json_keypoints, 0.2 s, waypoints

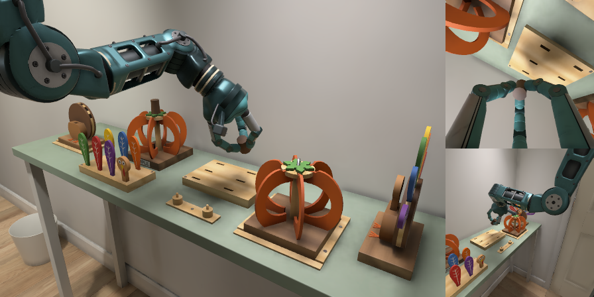R 537 -22 127, 49 -3 -87, -6 100 -7, 19, tips 0 -16 151, 16 9 152, -16 9 152. Base. Camera 18 -446 381, 68 63 -37, 68 -73 -1
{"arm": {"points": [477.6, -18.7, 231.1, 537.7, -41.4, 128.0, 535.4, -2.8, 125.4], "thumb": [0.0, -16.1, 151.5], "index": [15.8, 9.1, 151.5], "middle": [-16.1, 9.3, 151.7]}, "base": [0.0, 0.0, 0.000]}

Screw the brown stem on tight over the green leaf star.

{"arm": {"points": [477.0, -21.5, 232.5, 538.5, -36.7, 129.8, 532.1, -14.1, 125.5], "thumb": [0.0, -5.9, 146.4], "index": [-0.2, 2.1, 142.6], "middle": [-0.1, 1.3, 142.7]}, "base": [-0.1, 0.0, 0.000]}
